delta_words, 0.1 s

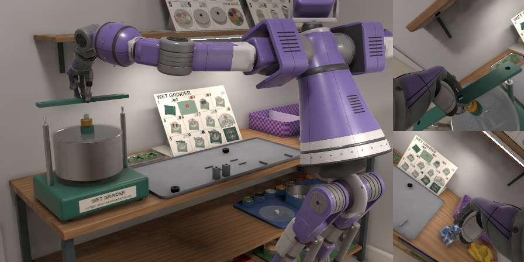R 563 318 1939, 0 100 0, -65 0 76, 16, tips 15 31 124, 23 62 126, 7 62 125, -10 40 66. L -363 256 1396, 1 100 1, 63 0 -78, 29, tips 14 -24 124, 23 -67 126, 6 -68 125, -10 -43 56. Base. Camera 610, 0 26 97, 100 0 0

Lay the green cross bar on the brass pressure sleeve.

R right 0 tipaway 0t500500500m500500500r500500499 L right 1 down 25 near 1 tipaway 1 tipright 1 close 15t502481495i499512497m501508497r500500500 B500500500
